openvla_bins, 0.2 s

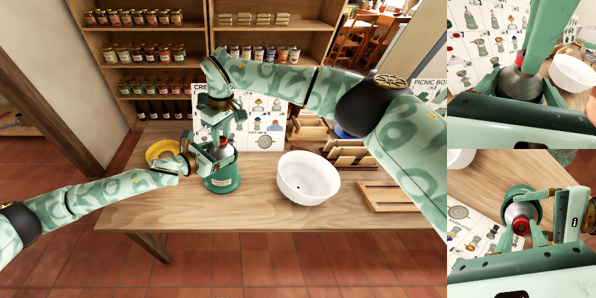R -7 -33 530, 0 70 72, -67 54 -52, 34. L -9 7 567, 68 -25 69, 70 51 -50, 85. Base. Head 0 46. Camera 579, 0 -70 -72

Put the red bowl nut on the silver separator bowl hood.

128 128 128 128 129 129 57 128 128 128 128 128 128 175 128 128 128 128 128
